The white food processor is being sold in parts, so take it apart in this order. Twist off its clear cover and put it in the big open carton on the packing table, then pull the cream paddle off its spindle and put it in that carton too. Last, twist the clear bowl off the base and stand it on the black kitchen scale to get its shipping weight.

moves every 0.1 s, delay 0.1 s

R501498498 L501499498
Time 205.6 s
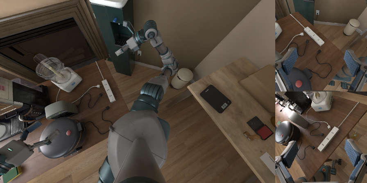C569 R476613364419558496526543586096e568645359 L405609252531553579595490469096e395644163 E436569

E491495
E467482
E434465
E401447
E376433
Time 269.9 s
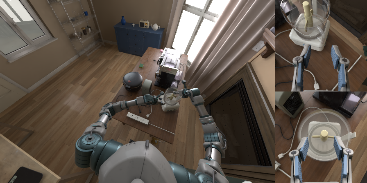C554 R601685384487578561598500521055e618658273 L565694363571564529538500407045e450671326 E517554

R499513507 L518529503
R497507504 L512525503
R497502501 L507518503
L503511502
hold
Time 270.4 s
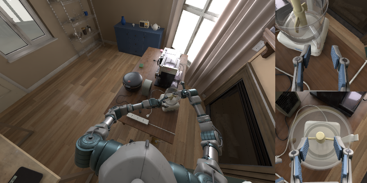C554 R602691387487579560598500521055e616659275 L573708364571564529538500407045e459674323 E517554

L499500500
hold
R499498499
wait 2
R498498499 L497498499
R497497499 L496498500
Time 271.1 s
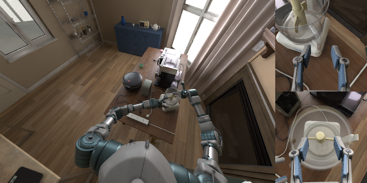C554 R602691387487579560598500521055e616659275 L574709364571564529538500407045e459674323 E517554

L497498500
R497498500
hold
R499498499
R499500500 L500500500
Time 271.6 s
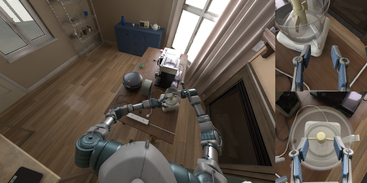C554 R601691387487579560598500521055e616659275 L573709365571564529538500407045e458674323 E517554

R498505502 L501503501
R496511505 L504506503
R496517508 L508509505500501500500
R496519510 L511511505
R496520510 L512511504
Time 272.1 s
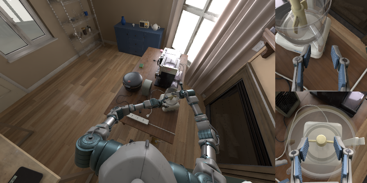C554 R600698391487579560598500521055e612660278 L577714367571564528537500407045e463673323 E517554

R496517508 L511510503
R497513506 L507507503
R498507503 L504503501
R497502501
R498499499
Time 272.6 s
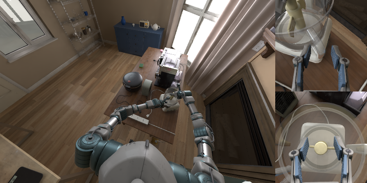C554 R599705394487579560598500521055e608661281 L581718368571564528537500407045e469673322 E517554

hold
R499498498500500500460 L498498499500500500460
R499498498500500500460 L498498499500500500460
R499498499500500500460 L499498499500500500460
L499498499500500500465
hold
